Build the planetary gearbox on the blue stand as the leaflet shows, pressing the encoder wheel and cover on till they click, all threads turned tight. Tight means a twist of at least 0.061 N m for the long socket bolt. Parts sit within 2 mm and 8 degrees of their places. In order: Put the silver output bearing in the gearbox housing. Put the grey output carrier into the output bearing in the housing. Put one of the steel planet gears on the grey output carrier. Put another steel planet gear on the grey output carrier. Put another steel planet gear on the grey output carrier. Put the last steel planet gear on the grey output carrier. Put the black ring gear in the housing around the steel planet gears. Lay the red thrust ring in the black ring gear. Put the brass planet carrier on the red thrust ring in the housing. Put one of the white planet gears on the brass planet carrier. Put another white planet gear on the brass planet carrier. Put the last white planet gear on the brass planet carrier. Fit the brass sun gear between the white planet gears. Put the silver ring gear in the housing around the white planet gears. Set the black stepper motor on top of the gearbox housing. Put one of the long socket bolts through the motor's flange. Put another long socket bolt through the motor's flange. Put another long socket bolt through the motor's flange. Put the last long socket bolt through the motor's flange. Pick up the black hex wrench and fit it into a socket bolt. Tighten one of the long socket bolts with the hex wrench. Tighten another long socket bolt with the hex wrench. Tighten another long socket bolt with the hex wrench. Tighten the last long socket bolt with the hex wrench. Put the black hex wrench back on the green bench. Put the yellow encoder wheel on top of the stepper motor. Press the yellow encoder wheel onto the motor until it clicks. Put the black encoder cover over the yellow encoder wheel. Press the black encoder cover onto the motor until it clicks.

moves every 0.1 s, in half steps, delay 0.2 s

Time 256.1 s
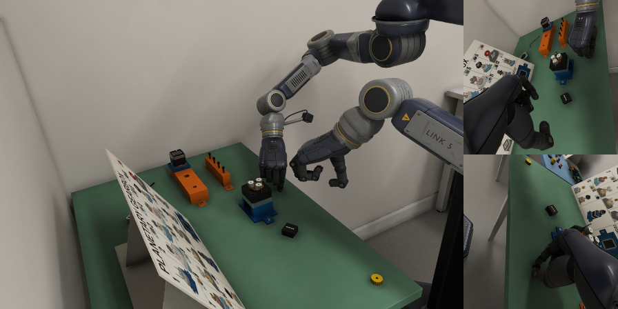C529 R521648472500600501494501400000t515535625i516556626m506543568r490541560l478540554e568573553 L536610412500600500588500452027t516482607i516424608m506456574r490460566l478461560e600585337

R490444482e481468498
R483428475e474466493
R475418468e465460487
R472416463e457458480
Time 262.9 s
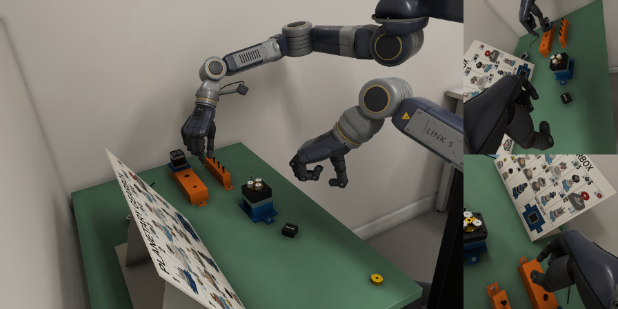C529 R469621474500600498454498411008t515530624i515563626m507544574r490540566l479539559e545561538 L536610412500600500588500452027t516482607i516424608m506456574r490460566l478461560e600583337

R433504544502522502500e475506466
R453500532502518502500
R473500520502512502500
R487500509
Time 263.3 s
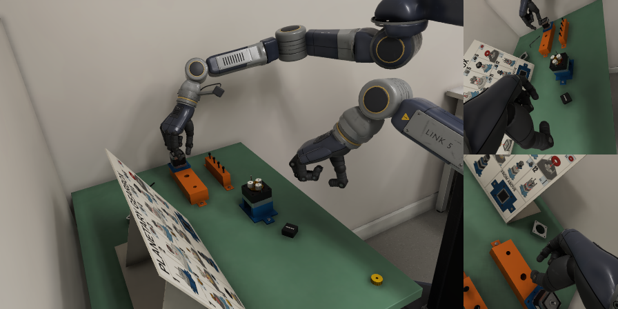C529 R452623485500600499438500421008t515530624i515563626m507544574r490540566l479539559e539562532 L536610412500600500588500452027t516482607i516424608m506456574r490460566l478461560e600584337

hold
hold
hold
hold
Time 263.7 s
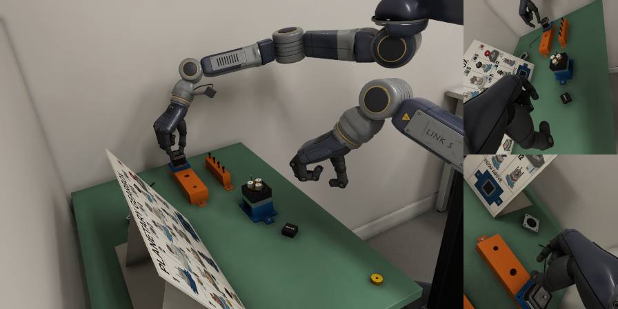C529 R448623488500600500434500425008t515530624i515563626m507544574r490540566l479539559e537562529 L536610412500600500588500452027t516482607i516424608m506456574r490460566l478461560e600584337

B500499502
L505498503500502500500 B501498504
L505498507 B502496507
L505500507500504500500 B503495510
L508500509500506500500 B504493513
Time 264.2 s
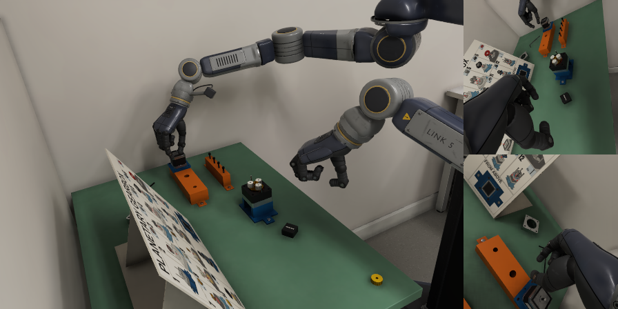C529 R447623487500600500435500424008t515530624i515563626m507544574r490540566l479539559e536562529 L536610412500600500588500452027t516482607i516424608m506456574r490460566l478461560e600584337

L510500510500506500500 B504492515
L511498512500506500500 B505491518
L511498514500508500500 B505490520
L511498514500510500500 B505489521
